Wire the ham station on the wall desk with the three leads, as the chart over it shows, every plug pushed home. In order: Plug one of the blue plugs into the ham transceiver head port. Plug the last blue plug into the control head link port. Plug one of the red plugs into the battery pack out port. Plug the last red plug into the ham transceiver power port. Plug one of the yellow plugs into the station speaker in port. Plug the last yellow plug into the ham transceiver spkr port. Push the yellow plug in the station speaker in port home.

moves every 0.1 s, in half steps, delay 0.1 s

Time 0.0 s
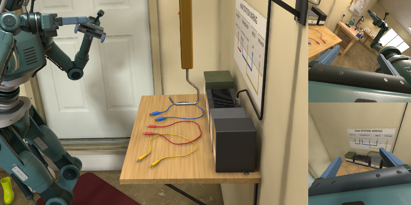C524 R441549527594507533533483407110e360605472 L422585628508507401411456490110e382646696

hold
B501499500
B504496500
B507492499
B511487499
B515483499
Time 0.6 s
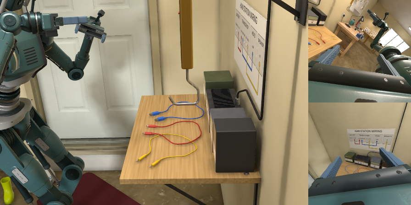C524 R442549526594507532533483407110e362605471 L423585627508507401411456490110e383646695

B519480499
B522476498
B525473498
B528470498
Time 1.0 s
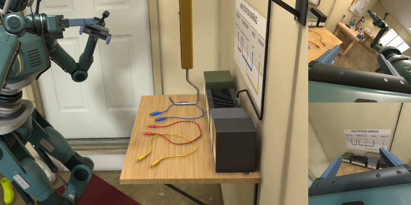C524 R447549518594507532533483407110e368605462 L429585619508507401411456490110e391646686

B530468497
B532465497
B534463497
B535462497
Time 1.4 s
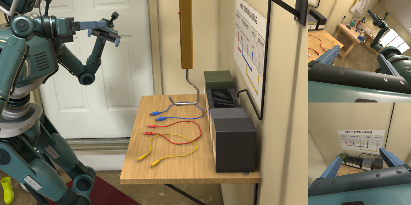C524 R460549502595507531532483407110e379605448 L442585603507507400411456491110e403646672

B536461497
B536460497
B537460497
B536461497
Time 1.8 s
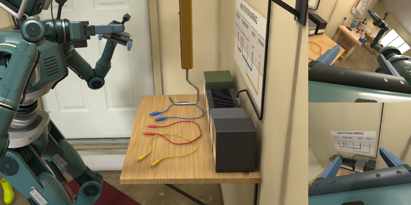C524 R471549486595507531531483407110e392605431 L455585588506507400411456491110e418645654

B536462497
B534462497
B533464498
B531466498
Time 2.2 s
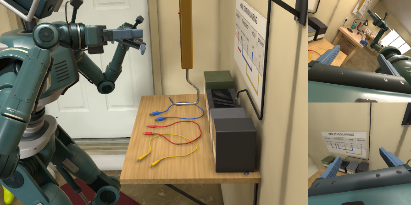C524 R487549466595507530530483406110e405605414 L471585567505507400411456492110e433645637

B529469498
B526472498
B523475498
B519479498
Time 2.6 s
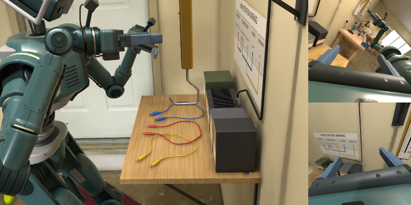C524 R497549451595507529530483406110e415605399 L482585552504507400411456493110e445645622

B516482498
B513486499
B509490499
B505494500
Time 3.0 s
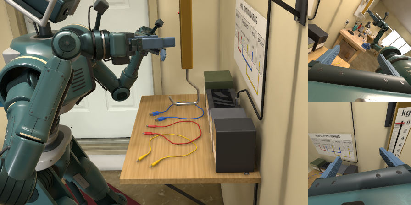C524 R503549442596507529530483406110e421605391 L489585544504507400411456493110e452645613

hold
hold
hold
hold
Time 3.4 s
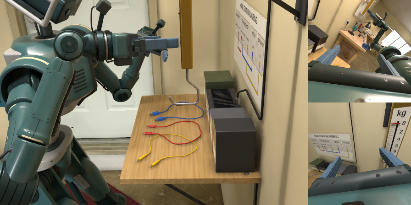C524 R505549440596507529530483406110e422605389 L490585542504507400411456493110e453645612

hold
E506501
E527504
E557509
E584513
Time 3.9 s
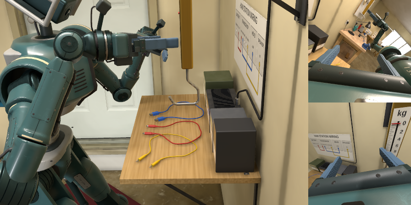C524 R505549441596507529529483406110e422605389 L490585542504507400411456493110e453646612

E593514
E579512
hold
hold
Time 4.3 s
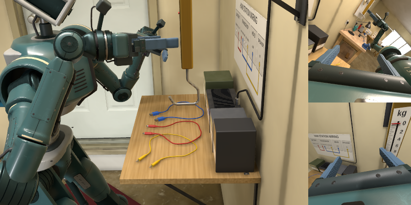C524 R505549441596507529529483406110e422605389 L490585542504507400411456493110e453646612

hold
hold
hold
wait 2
L507512516508496500460
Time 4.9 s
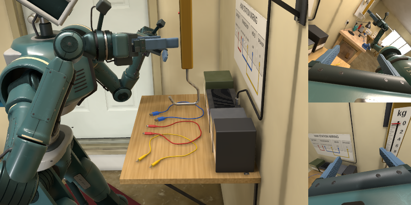C524 R505549441596507529529483406110e422605389 L490585542504507400411456493110e453646612

L516526532519488498460
L523550544537476498460
L526570549555464502500
L526578549565458510500e485442579
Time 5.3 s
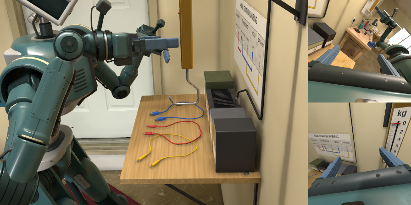C524 R505549441596507529529483406110e422605389 L493591548513521403411458479110e450643618

L524578548566456516500e497434571
L521578545562454524460
L517578545557454531460
L513576544551454538460
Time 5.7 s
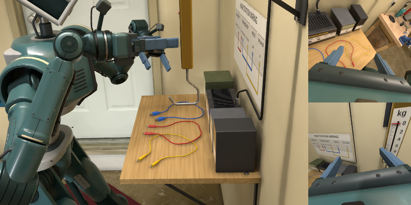C524 R505549440596506529529483406110e422605389 L497605556533559426425468442089e449630633

L509572543548452543460e544424526
L505570542541450548468e543422519
L504568540536450551500e543432509
L499568535529450555500e541446499
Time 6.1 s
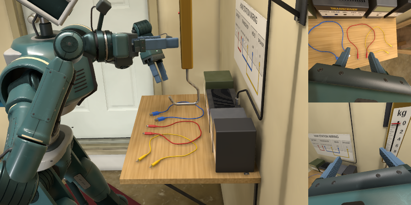C524 R505549440596507529529483406110e422605389 L500623566528591469464480409049e456614639

L498566530523450556500e533456497
L494564527516448557500e525462497
L495562523510448557500e520478494
L494556517503452554500e512498492
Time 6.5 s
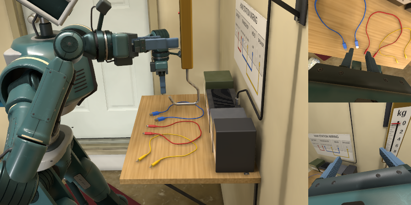C524 R505549440596507529529483406110e422605389 L500637573496599491505491401035e464604639

L496550509499458545500
L497540505498472530500
L499532504499484516500
L500518502
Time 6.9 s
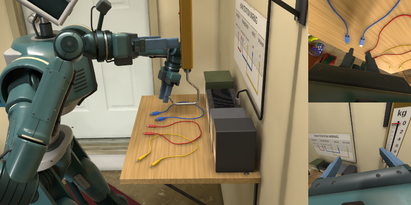C524 R505549441596507529529483406110e422605389 L499647576467593486536499407035e466605637

hold
hold
L493514492500500500500
L487530483
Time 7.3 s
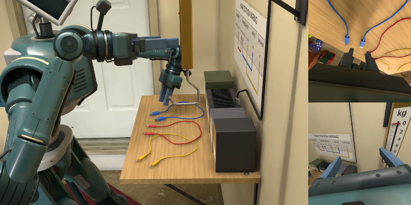C524 R505549440596507529529483406110e422605389 L499649576465592485539500408035e465606637

L482552480
L485566483
L490558490
L497538495
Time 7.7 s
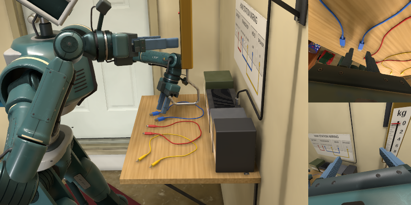C524 R505549440596507529529483406110e422605389 L496659573464592485539500408035e464610636

L500518498
L500506500
hold
hold
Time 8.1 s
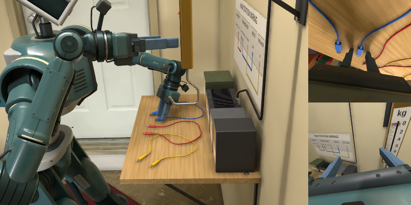C524 R505549440596507529529483406110e422605389 L495664572465592485539500408035e464612635

L498502500
L498506500500502500500
L500508500
L500506498
L500506500
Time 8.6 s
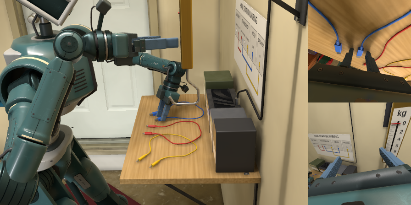C524 R505549441596507529529483406110e422605389 L495665572464592485538500407035e464612635

L500504500
L500504500
L500506500
L500500500
hold
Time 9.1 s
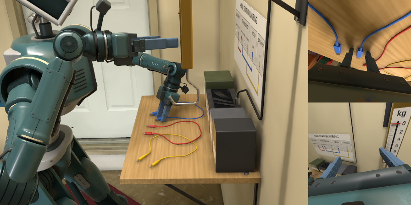C524 R504549440596506529529483406110e422605389 L495666572464592485538500407035e464612635

hold
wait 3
L500500500500500500465
hold
hold
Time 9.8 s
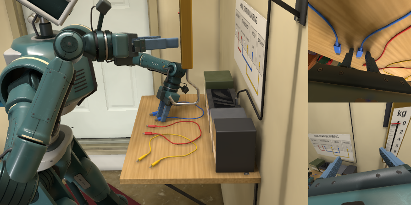C524 R505549440596507529529483406110e422605389 L495666572464592485538500407034e464612635

hold
hold
hold
L502496500500502500500
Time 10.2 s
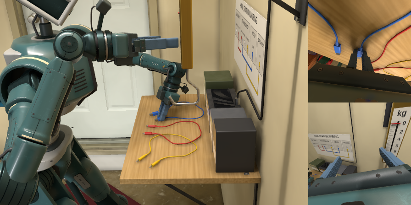C524 R505549440596507529529483406110e422605389 L495666572464592485538500407014e464612635

L503480503500508500500
L507466504500524500500
L513464505502554500500
L519468508502582500500e553464471
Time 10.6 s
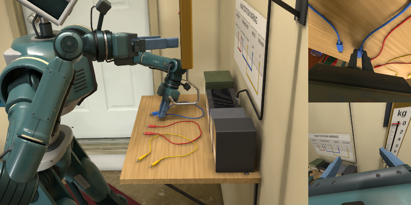C524 R505549441596507529529483406110e422605389 L496662572464592488531500405014e465611635

L525476509502596500500e561432472
L528480512500598500500e557422471
L528486510500596500500e548432469
L532490511500598498500e537444471
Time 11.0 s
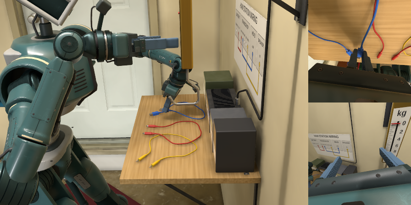C524 R505549440596507529529483406110e422605389 L501657574464592513467500405014e477600628

L534492511502598500500e525464477
L535494510502598500500e516482483
L536496506500598500500e511484488
L538496504500598500500
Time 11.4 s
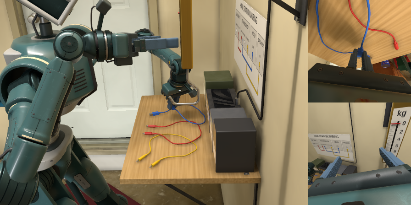C524 R505549440596507529529483406110e422605389 L508655577484592535410501457014e483592623

L540496503502598500500
L540498503502598500500
L541500501500598500500
L541502499500598500500
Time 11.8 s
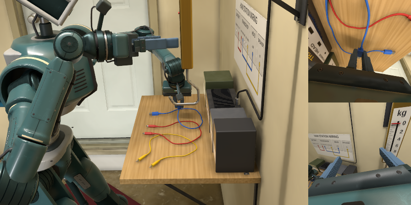C524 R505549440596507529529483406110e422605389 L517655577511592538404500526014e483589624

L542502497502598500500
L540502494502598500500
L540502494502598500500
L540502494502596500500
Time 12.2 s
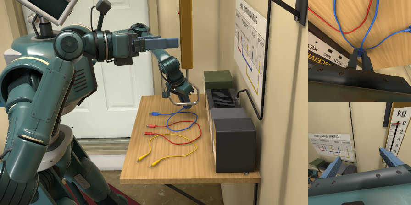C524 R505549440596507529529483406110e422605389 L525655576532592522444500583014e478587630

L538502494500588500500
L536500493500574500500
L532500495500550500500
L525500497500528500500
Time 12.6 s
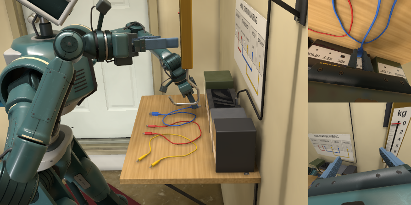C524 R505549441596507529529483406110e422605389 L532656575539592502494500600014e472586635

L515500499500512500500
hold
hold
hold
L502502498
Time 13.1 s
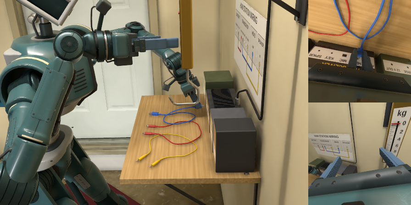C524 R505549441596507529529483406110e422605389 L536656574539592497507500600014e472586636

L505504495501502504500
L506506493
L507504495
L511502498
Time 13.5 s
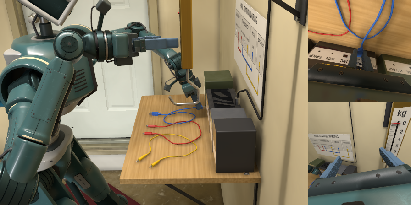C524 R505549440596507529529483406110e422605389 L537657573537593497508500600014e474586634

L512500501
L513500499
L513502499
L515502499
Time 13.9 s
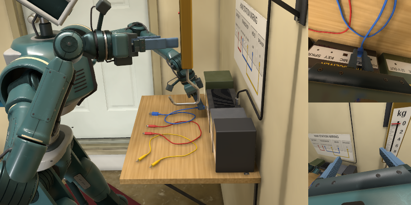C524 R504549441596506529529483406110e422605389 L539657573537593497508500600014e475586633

L516502499
L516502499498500498500
L521502498
L523502499
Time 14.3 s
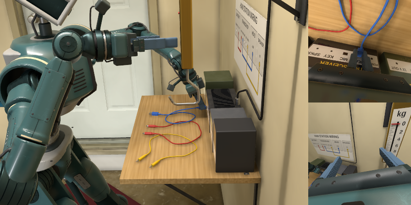C524 R504549441596506529529483406110e422605389 L540657573536593497508500600014e476586632

hold
L510502500
L504502501500500498500
L500502500
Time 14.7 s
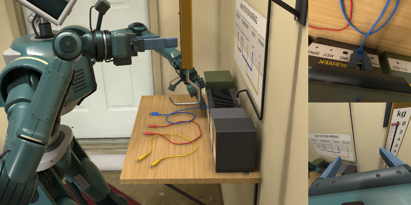C524 R504549441596506529529483406110e422605389 L541657573537593497508500600014e476587632

L500500500500500500500
hold
hold
L500502500500500500521
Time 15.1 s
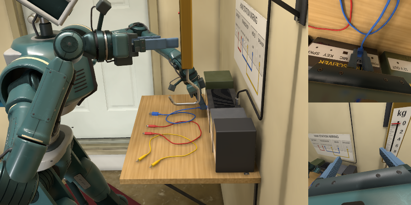C524 R505549440596507529529483406110e422605389 L541657573537593497508500600014e476587632

hold
hold
hold
L498498500
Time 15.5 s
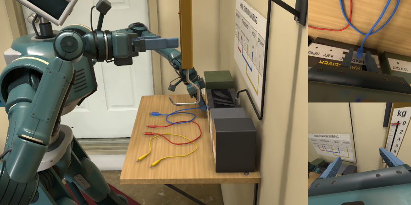C524 R505549440596507529529483406110e422605389 L541657573537593497508500600035e476587632

L489484502500494500500
L476468505500482500500
L461464510500452500500
L450470516500420500500
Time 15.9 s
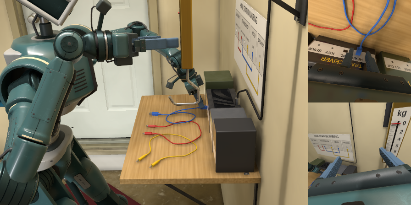C524 R505549441596507529529483406110e422605389 L537653574537593501499500600035e475585633

L445478519500404500500e515492487
L442486520500400500500e518492483
L440494520500400500500
L439498518500398500500
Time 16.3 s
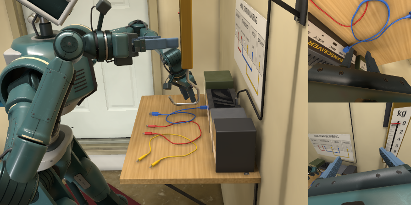C524 R505549440596507529529483406110e422605389 L526648578529593524436500577035e477584632

L439502516500400500500
L439504516500400500500
L440506514500400500500
L440508512500400500500e497508503
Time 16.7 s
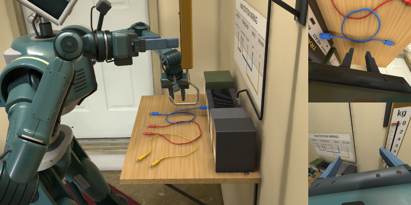C524 R505549440596507529529483406110e422605389 L515648581509593537403500524035e479586629

L443510510500400500500
L443512508500400500500
L445516507500400502500
L450520506500400500500
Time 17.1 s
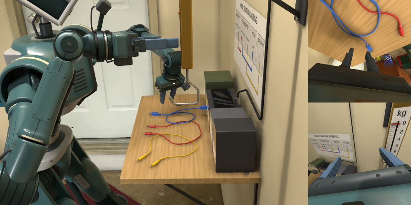C524 R505549440596507529529483406110e422605389 L501651584480592532416500446035e477588631

L456522503500408500500
L463522502500420500500
L475522501500444500500
L485524501500466500500
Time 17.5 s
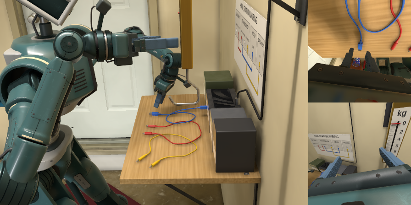C524 R505549441596507529529483406110e422605389 L492655584464592514463500407035e470592637

L492516500500484500500
hold
L500500500
hold
L500504500
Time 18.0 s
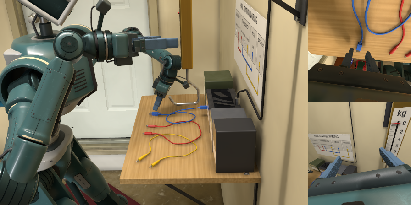C524 R505549440596507529529483406110e422605389 L491658584463592511474500404035e468593638

L493522505
L486542507500502502500
L489542506
L495530503e500502500
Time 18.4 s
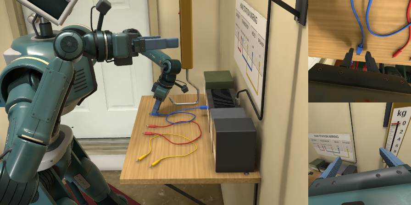C524 R505549441596507529529483406110e422605389 L489663585462592511473500404035e467594639

hold
L502504500
hold
hold
L500500500498500500465
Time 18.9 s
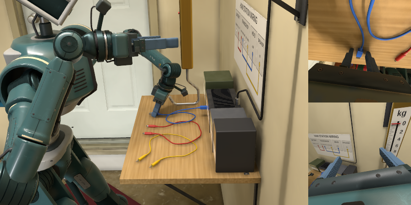C524 R504549440596506529529483406110e422605389 L489666585462592511473500404035e467595638

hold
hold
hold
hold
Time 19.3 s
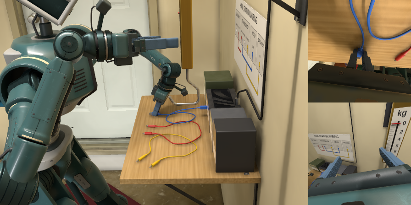C524 R505549441596507529529483406110e422605389 L489666585463592510473499404014e467595639

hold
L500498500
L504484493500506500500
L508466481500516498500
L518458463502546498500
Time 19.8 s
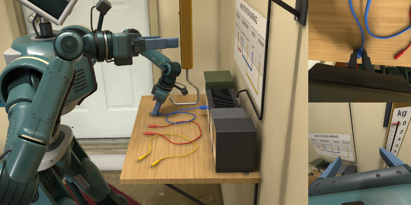C524 R505549441596507529529483406110e422605389 L490664584463592511470499405014e467594639

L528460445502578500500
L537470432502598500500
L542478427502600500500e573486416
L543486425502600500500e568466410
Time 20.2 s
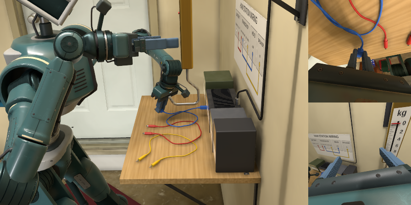C524 R505549440596507529529483406110e422605389 L496656573475592530423500436015e479593628

L545490424500600498500e555468416
L548494420500600498500e543476421
L548498418500600500500
L549498416500600500500
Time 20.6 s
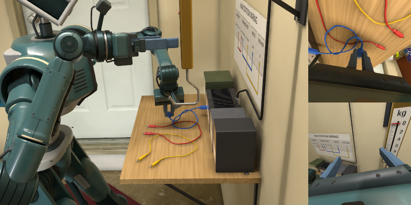C524 R505549441596507529529483406110e422605389 L505655557502592539400500503014e491588610

L549500416500600500500
L549502414500600498500
L551502415500600498500
L551502415500600500500
